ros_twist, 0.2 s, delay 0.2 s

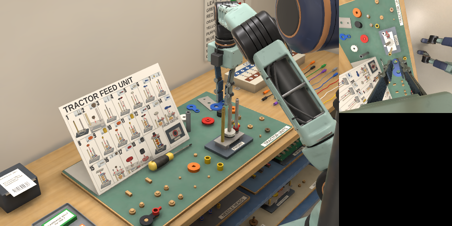R 604 -1 1040, -1 1 -100, -91 -41 1, 21. Base. Camera -520 593 1748, 81 -29 -52, -36 -93 -4

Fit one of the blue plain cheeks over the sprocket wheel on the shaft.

twist: {linear: {x: 0.090, y: -0.133, z: -0.002}, angular: {x: 0.00, y: 0.00, z: 0.00}}
gripper: {position: 0.000}
cmd_vel: {linear: {x: 0.000, y: 0.000}, angular: {z: 0.00}}
